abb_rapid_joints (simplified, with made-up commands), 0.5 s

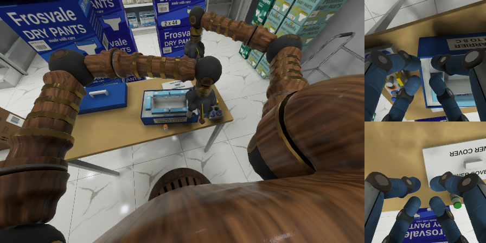R joints 51 87 -87 86 88 -93 4, 758 -358 132, -2 1 -100, 85 52 -1, 26, tips 0 -23 179, 23 0 179, 0 23 179, -23 0 179. L joints -4 91 -89 116 80 -92 51, 411 -232 156, 17 -7 -98, -37 92 -13, 28, tips 0 26 178, 22 0 177, 0 -22 177, -22 0 177. Torso joints 245. Base. Camera 100 -28 673, 47 -18 -87, -36 -93 0
T_ROB_R: MoveAbsJ [50.7,87.3,-87.4,86.0,87.6,-92.8,3.7], v10, fine, tool0;
T_ROB_R: g_MoveTo 26.3;
T_ROB_R: Set_thumb [0.0,-23.1,178.7];
T_ROB_R: Set_index [23.3,-0.2,179.3];
T_ROB_R: Set_middle [-0.1,22.9,178.8];
T_ROB_R: Set_ring [-23.5,0.0,179.3];
T_ROB_L: MoveAbsJ [-3.5,90.6,-88.7,115.8,80.4,-91.9,51.3], v10, fine, tool0;
T_ROB_L: g_MoveTo 28.2;
T_ROB_L: Set_thumb [0.0,25.6,177.8];
T_ROB_L: Set_index [22.5,0.1,177.4];
T_ROB_L: Set_middle [-0.1,-22.2,177.1];
T_ROB_L: Set_ring [-22.2,0.0,176.9];
Set_torso [245.2];
Set_base [0.0,0.0,0.0];

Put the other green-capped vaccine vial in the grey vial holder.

T_ROB_R: MoveAbsJ [37.9,85.9,-88.3,68.4,85.4,-89.7,-4.1], v300, fine, tool0;
T_ROB_R: g_MoveTo 26.5;
T_ROB_R: Set_thumb [0.0,-22.5,179.1];
T_ROB_R: Set_index [22.7,-0.2,179.3];
T_ROB_R: Set_middle [-0.1,23.3,179.1];
T_ROB_R: Set_ring [-23.0,0.0,179.4];
T_ROB_L: MoveAbsJ [8.7,90.5,-83.1,123.7,91.7,-95.6,46.4], v300, fine, tool0;
T_ROB_L: g_MoveTo 32.7;
T_ROB_L: Set_thumb [0.0,25.9,178.7];
T_ROB_L: Set_index [26.3,0.1,178.8];
T_ROB_L: Set_middle [-0.1,-26.5,178.9];
T_ROB_L: Set_ring [-26.5,0.0,178.7];
Set_torso [244.0];
Set_base [0.1,0.0,0.0];
